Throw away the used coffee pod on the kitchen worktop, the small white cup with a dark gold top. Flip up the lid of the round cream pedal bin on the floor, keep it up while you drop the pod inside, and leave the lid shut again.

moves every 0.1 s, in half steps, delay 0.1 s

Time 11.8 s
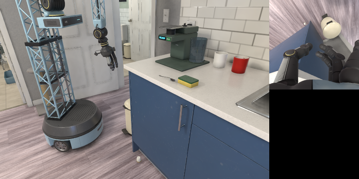C526 R454609587524597499502500600022t500483676i530626655m500528680r470517674e433426581

R500552500e506552500
R500550500e504552499
R500544500e501544499
R500538500e497538500
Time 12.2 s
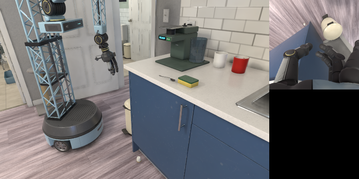C526 R454619587524597499502500600022t500483676i530626655m500528680r470517674e433436581

R500542500e500542500
R500542500e500542500
R500542500e500542500
R500540500e499540501
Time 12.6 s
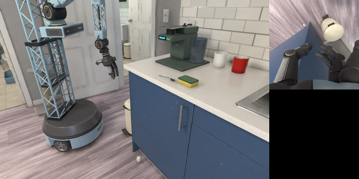C526 R454628586524597499502500600022t500483676i530626655m500528680r470517674e433445581

R499542501e500542500
R500542500e500542500
R500544500e500544500
R500546500e500546500
